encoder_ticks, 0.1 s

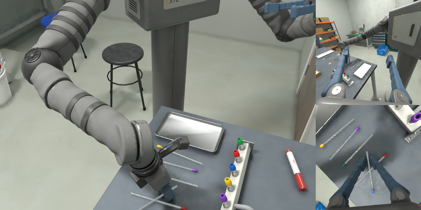R joints 51 53 -57 81 -122 98 -105, 551 -338 17, -3 35 -94, 100 8 0, 10. L joints 27 31 -1 113 -89 114 -100, 382 138 348, -30 -95 -7, -91 31 -29, 124. Camera 938 -576 676, -68 38 -63, 49 87 -1
2633,2653,1402,2968,659,3161,857,10,2351,2404,2035,3328,1038,3343,912,124

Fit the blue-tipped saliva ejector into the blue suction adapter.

2625,2654,1411,2956,681,3155,840,10,2352,2404,2035,3328,1038,3343,912,124
